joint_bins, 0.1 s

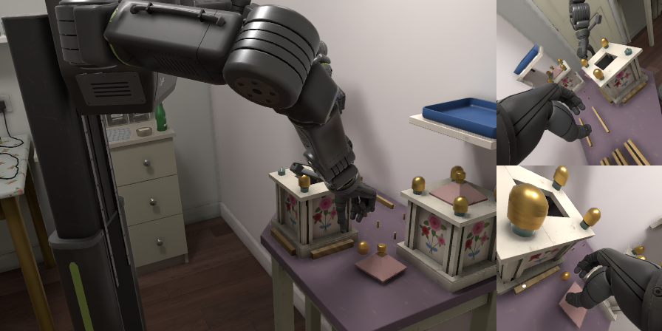R joints 88 33 -132 100 30 -19 65, 485 -82 102, 0 0 -100, 65 76 0, 35, tips 12 16 104, 20 63 105, 6 63 105, -8 34 55, -18 33 50. L joints 95 67 -118 108 108 -35 -39, 468 230 221, 0 0 -100, -42 91 0, 25, tips 12 -20 104, 20 -58 105, 5 -58 105, -8 -33 55, -18 -33 50. Torso joints 851. Base. Camera 352 -877 555, -8 92 -37, 100 6 -6

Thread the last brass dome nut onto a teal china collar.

127 111 115 107 134 151 126 110 128 128 128 128 128 128 128 128 128 128 128 128 128 128 128 128 128 128 128 128 128 128 80 128 128 128 128 128 128 128 128 128 128 128 128 128 128 128 128 128 128 128
